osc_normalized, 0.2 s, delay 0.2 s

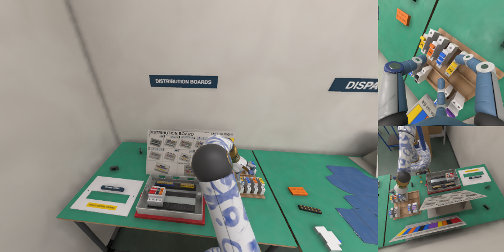R 520 -120 120, 1 -54 -84, 0 84 -54, 65, tips 0 -40 146, 35 21 147, -35 20 146. Base. Camera 30 158 720, 86 6 -51, 7 -100 0

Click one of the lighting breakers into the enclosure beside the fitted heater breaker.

[-0.004, 0.000, -0.082, 0.010, 0.015, -0.005, 0.09, 0.000, 0.000, 0.000, 0.000, 0.000, 0.000, 0.000, 0.000, 0.000, 0.000, 0.000, 0.000]
